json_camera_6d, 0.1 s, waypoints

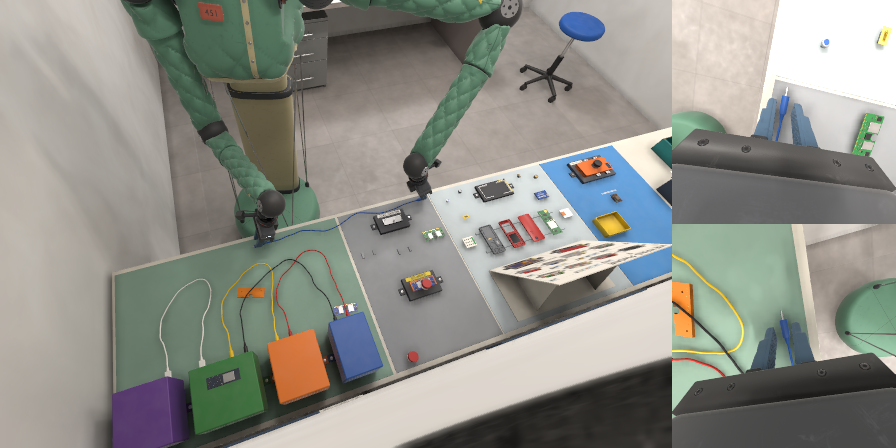R -279 60 1201, -37 59 72, -34 -80 49, 22. L 343 -119 1334, 32 40 86, 32 81 -49, 22. Base. Camera 1949, 5 -49 -87
{"right": {"position": [-0.279, 0.060, 1.201], "rotation": [-0.866, 0.063, -0.497, -0.339, -0.803, 0.489], "gripper": 0.022}, "left": {"position": [0.343, -0.119, 1.334], "rotation": [0.892, -0.433, -0.131, 0.321, 0.810, -0.491], "gripper": 0.022}, "base": [0.000, 0.000, 0.000]}

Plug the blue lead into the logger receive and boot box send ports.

{"right": {"position": [-0.280, 0.072, 1.217], "rotation": [-0.859, 0.066, -0.508, -0.334, -0.824, 0.458], "gripper": 0.022}, "left": {"position": [0.344, -0.107, 1.350], "rotation": [0.889, -0.435, -0.143, 0.330, 0.826, -0.458], "gripper": 0.022}, "base": [0.001, 0.000, 0.000]}
